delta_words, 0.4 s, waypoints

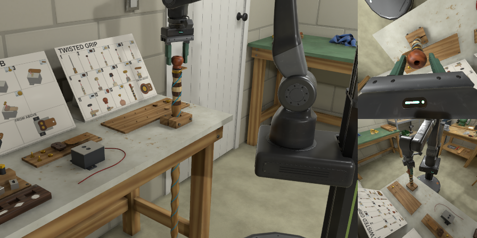R -1 357 1446, 0 100 0, -86 0 -51, 57. Base. Camera 600, 1 37 93, 100 -2 0

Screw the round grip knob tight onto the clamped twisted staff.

R right 0 ccw 29 close 7 B500500500
